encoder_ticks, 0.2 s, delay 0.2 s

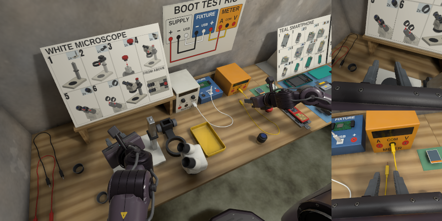R joints 26 52 -39 109 -38 -52 -89, 587 -235 69, 71 -1 -71, -2 -100 0, 29. L joints 95 103 -101 127 -29 -36 -73, 521 441 226, 84 22 -50, 26 -97 0, 34. Torso joints 704. Base. Camera 151 399 762, 60 -23 -77, -38 -92 -1
2347,2644,1607,3288,1620,1455,1032,29,3131,3223,894,3497,1715,1641,1217,34,704,0,0,2048

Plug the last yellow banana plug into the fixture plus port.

2381,2580,1544,3191,1723,1417,985,22,3131,3223,894,3497,1715,1641,1217,34,704,0,0,2048
